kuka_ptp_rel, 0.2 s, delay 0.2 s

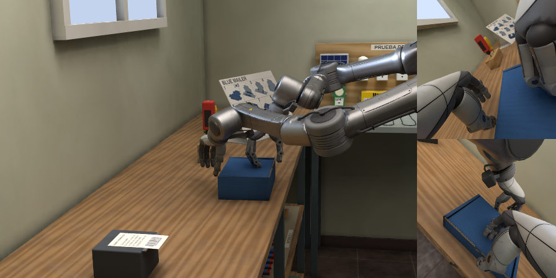R joints 70 35 -74 108 50 -81 79, 625 -3 92, -20 -3 -98, 97 17 -20, 48, tips 13 18 134, 25 81 136, 6 84 135, -11 84 132. L joints 62 26 -53 67 80 -43 -22, 799 -2 67, 13 -22 -97, -48 84 -25, 40, tips 14 -22 134, 25 -79 136, 6 -78 135, -11 -79 131. Torso joints 721. Base. Camera 440 1839 566, 19 -96 -21, -98 -19 -3

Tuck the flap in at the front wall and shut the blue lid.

R: PTP_REL {A1 -0.10, A2 -0.04, A3 -0.08, A4 -0.06, A5 -0.14, A6 0.09, A7 0.01}
R: GRIP(52.2)
R: SET_index({index_x 0.0, index_y 1.1, index_z 0.0})
L: PTP_REL {A1 -2.74, A2 -3.12, A3 7.40, A4 -0.56, A5 -5.28, A6 -4.70, A7 -1.94}
SET_torso({t1 1.4})
